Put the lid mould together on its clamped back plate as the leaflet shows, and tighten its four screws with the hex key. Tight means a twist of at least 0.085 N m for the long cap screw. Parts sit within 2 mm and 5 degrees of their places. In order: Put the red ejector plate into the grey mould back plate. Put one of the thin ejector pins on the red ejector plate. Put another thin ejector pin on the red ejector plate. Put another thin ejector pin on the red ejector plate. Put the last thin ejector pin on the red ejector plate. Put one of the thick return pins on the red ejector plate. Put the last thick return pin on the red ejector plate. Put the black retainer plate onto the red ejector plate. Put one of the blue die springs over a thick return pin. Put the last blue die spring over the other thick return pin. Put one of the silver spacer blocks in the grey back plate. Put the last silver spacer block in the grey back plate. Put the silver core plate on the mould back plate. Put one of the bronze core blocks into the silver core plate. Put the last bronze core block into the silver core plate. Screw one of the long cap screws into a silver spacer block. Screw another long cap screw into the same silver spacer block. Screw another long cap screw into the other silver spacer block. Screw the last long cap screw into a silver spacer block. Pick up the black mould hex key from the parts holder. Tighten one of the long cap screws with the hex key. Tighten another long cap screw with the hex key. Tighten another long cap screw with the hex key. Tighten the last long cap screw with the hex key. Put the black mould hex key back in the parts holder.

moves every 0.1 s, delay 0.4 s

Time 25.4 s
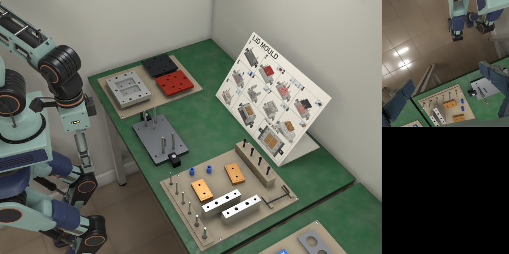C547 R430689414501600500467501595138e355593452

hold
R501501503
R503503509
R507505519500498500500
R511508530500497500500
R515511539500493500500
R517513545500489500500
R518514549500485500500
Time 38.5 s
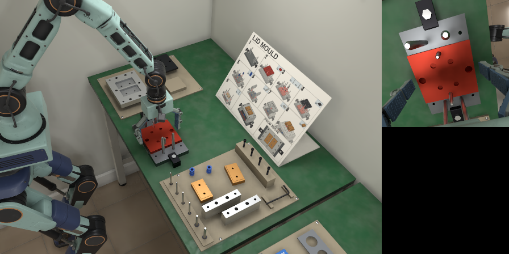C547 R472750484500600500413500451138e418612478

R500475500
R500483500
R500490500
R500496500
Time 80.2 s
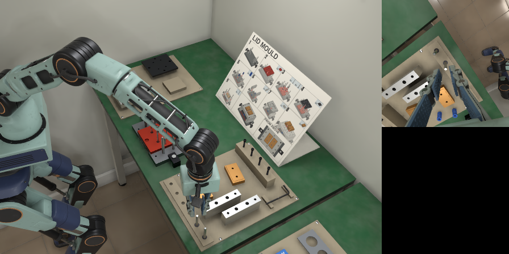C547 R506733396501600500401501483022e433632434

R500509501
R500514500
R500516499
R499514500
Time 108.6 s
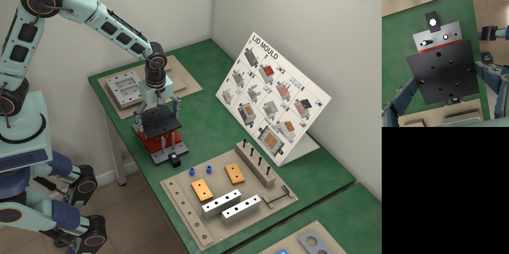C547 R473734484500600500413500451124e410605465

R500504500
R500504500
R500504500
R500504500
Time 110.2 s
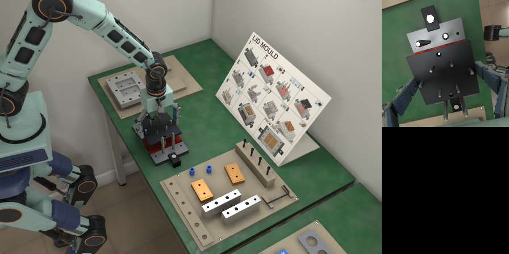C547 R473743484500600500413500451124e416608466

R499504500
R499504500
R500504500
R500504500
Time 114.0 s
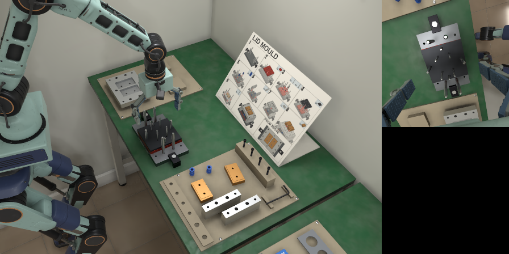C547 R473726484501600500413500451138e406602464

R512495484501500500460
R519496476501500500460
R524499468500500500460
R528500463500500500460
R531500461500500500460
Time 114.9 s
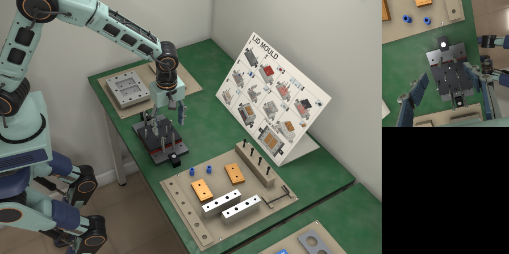C547 R484724469500600501413500451076e412606459

R519516476
R511523486
R505528494
R501529498
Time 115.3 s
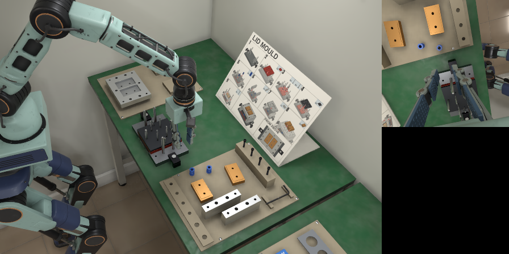C547 R497725453500600500413500451032e420612452

R499525500
R499517500
R500510500
hold
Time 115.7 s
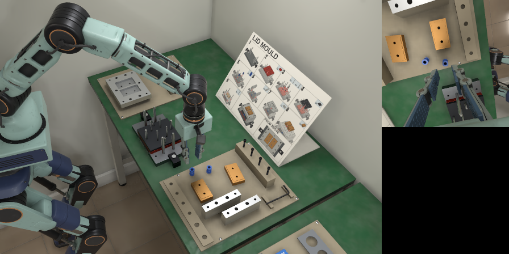C547 R502734446500600500413500451032e427619448

R500501500
hold
hold
R500503499
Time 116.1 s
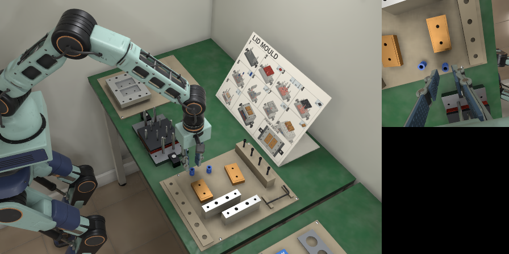C547 R502742446500600500413500451032e430623448

R500508499
R500513499
R500515500
R500513500
R500508500
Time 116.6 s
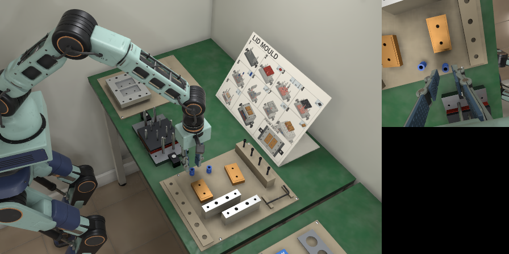C547 R502743445501600500413501451032e430623448

hold
hold
R500500500
hold
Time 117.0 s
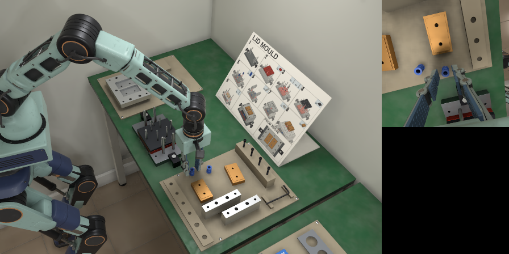C547 R503749445501600500413500451032e433626447

R500500500501500500475
hold
hold
hold
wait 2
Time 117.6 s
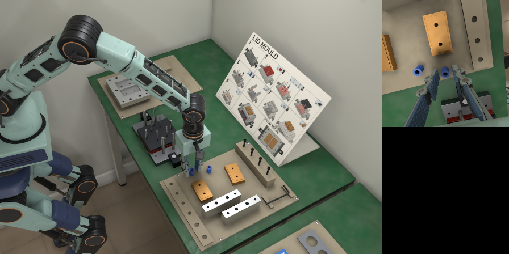C547 R502750445501600500413501451032e433626447

hold
R500496500
R500489500
R500479500
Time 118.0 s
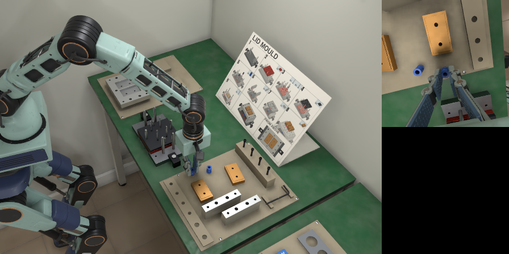C547 R502750445501600501413501451017e433626447

R500470500
R500463500
R500460500
R500463501
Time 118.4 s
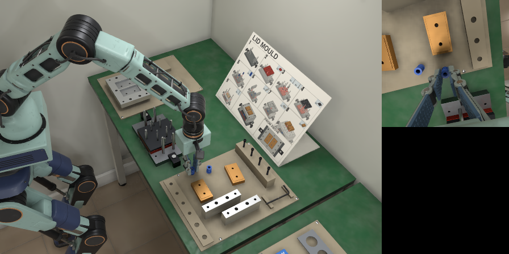C547 R502748445501600501413501451017e432625447

R499471504
R495480515
R490488527
R484494538499500500500e488487521
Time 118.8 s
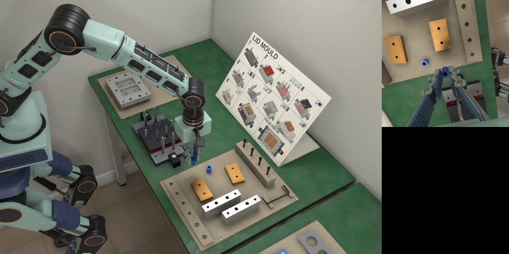C547 R502732445501600501413501451017e426618448

R481497545
R480499548
R480500548
R481500547
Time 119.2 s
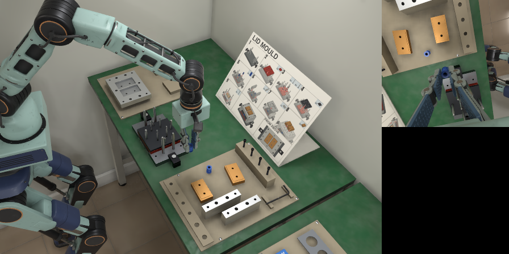C547 R500723451501600501413501451017e421613451

R482501544
R484504538
R487507529
R493512517
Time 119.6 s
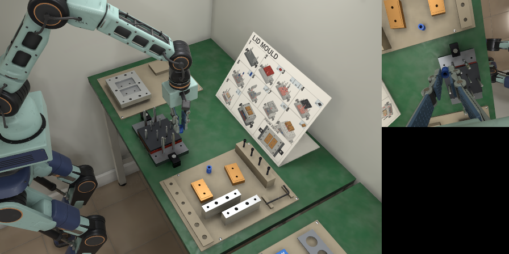C547 R491722472501600500413501451017e415608460

R497515508
R499514502
R500509501
R500504500
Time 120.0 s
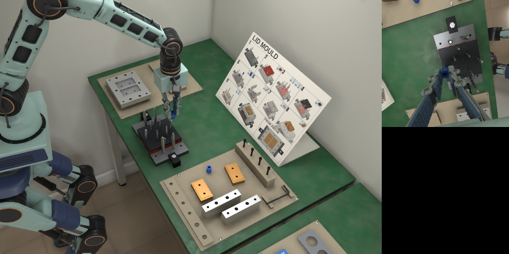C547 R484724488501600500413501451017e413607466

hold
hold
hold
hold
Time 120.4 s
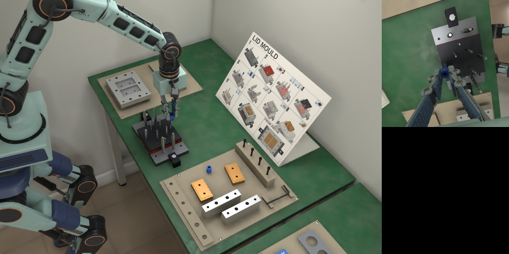C547 R483729491501600500413501451017e415608467

hold
R500501499
R499502499
R499504499
R500505500
R501505500
R501505500
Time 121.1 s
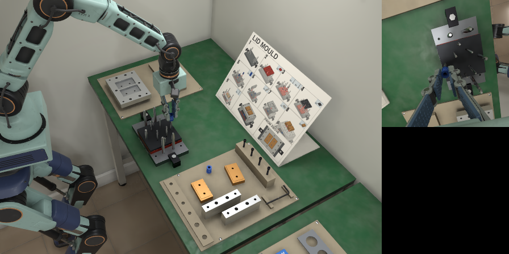C547 R483730490501600500413501451017e416608467

R500504500
R500505500
R500505500
R500505500
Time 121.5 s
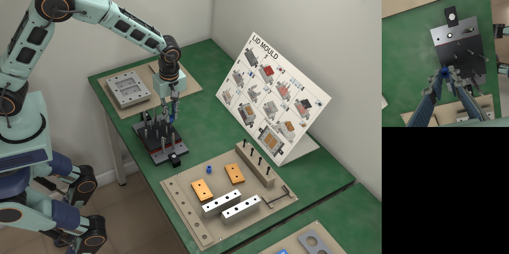C547 R483732490501600500413501451017e416609467

R500505501
R500505501
R500505500
R500505500
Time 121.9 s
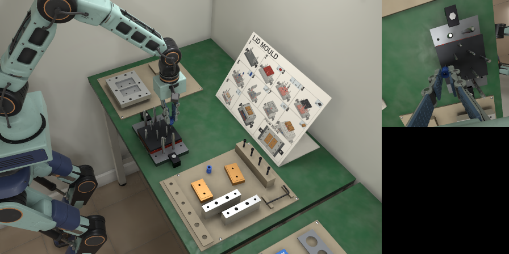C547 R483734490501600500413501451017e418610467

R500505500
R500505500
R500505500
R500505500
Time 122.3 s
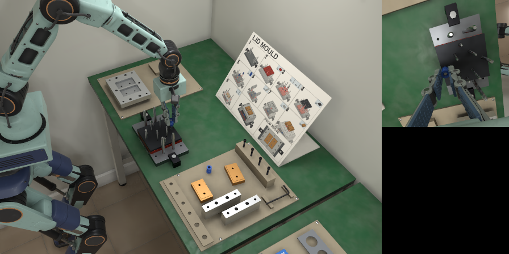C547 R483736490501600500413501451017e419611468

R500505500
R500505500
R500505500
R500505500
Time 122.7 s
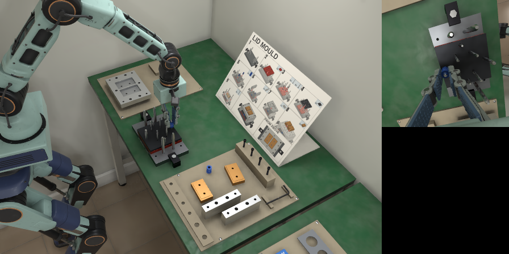C547 R483738490501600500413501451017e420612468

R500505500
R500505500
R500504500
R500500500
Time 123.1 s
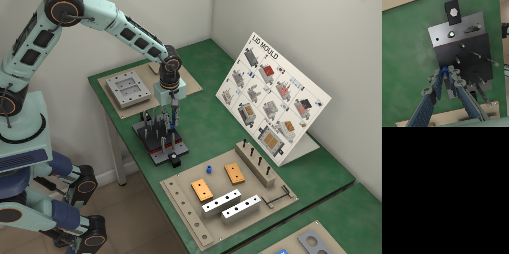C547 R483741490501600500413501451017e421613468

hold
hold
hold
hold
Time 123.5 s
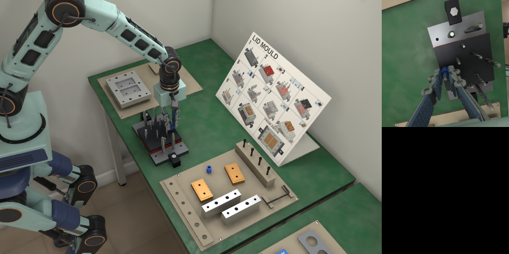C547 R483742490501600501413501451017e422613468

hold
R500500500500500500515
hold
hold
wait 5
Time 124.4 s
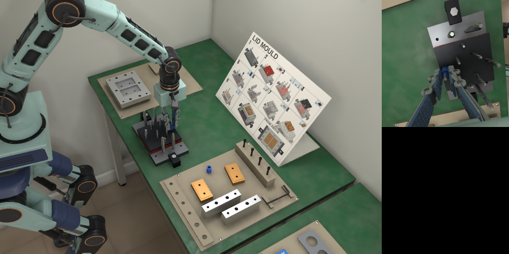C547 R483742490501600500413501451017e422613468

R500499500
R500495500
R500488500
R500477500
R500469500
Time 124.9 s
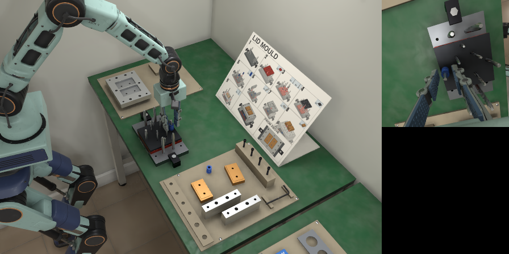C547 R483742490501600500413501451032e422613468

R501470499
R504476495
R512484485
R520490475
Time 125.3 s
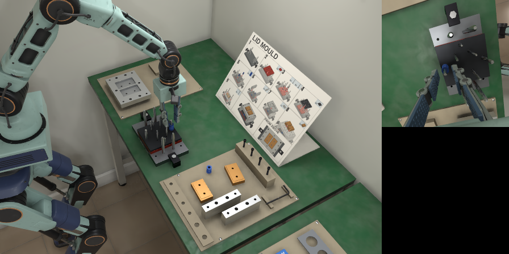C547 R483734490501600501413501451032e419611468

R527495466
R531498461
R533500458
R533501458
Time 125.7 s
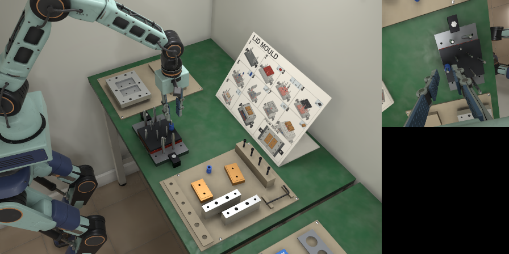C547 R487725486501600500413501451032e415608466

R533501459
R532502460
R529507463
R524513469
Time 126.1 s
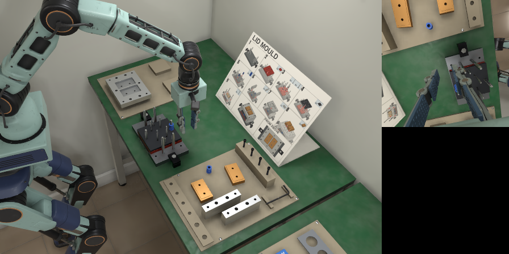C547 R500724469500600500413501451032e422613459

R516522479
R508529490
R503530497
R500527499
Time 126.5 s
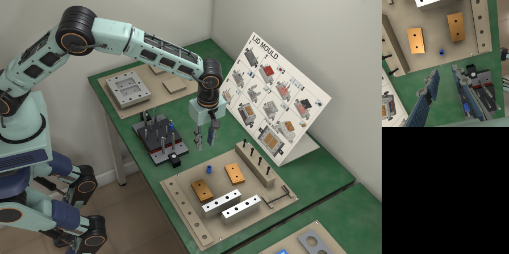C547 R514726452500600501413501451032e431623452

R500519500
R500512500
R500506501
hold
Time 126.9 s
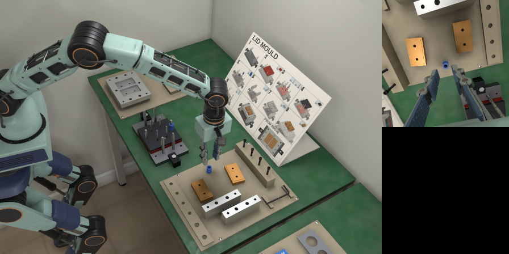C547 R517738448500600500413500451032e437631449

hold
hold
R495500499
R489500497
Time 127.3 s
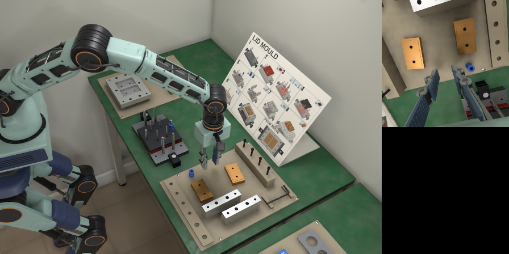C547 R517742448501600500413501451032e438633449

R480499494
R473499492
R472499492
R476499493
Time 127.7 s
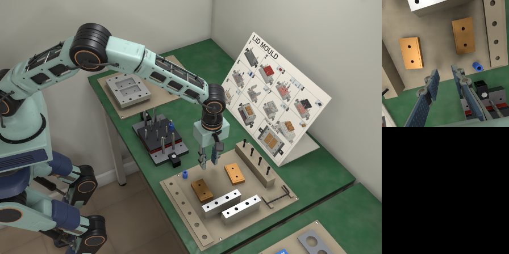C547 R516743448501600500413501451032e438632449

R484500496
R489500497
hold
hold
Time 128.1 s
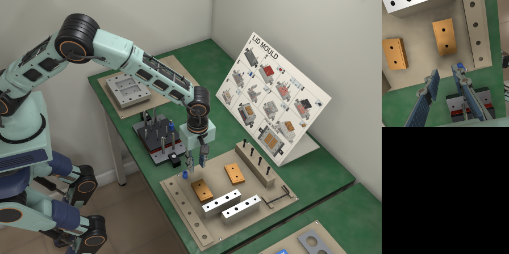C547 R505742444501600500413501451032e432625447

hold
R500495500
R500488500
R500477500
